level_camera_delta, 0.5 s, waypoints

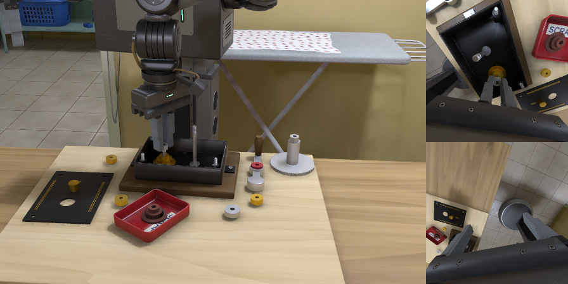R -417 253 1002, 0 100 -1, -48 1 87, 110. L -96 432 856, 0 100 0, -68 0 -73, 16. Base. Camera 1390, 0 45 89, 100 -1 0

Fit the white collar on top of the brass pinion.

R500500500 L500506500500387500484 B500500500
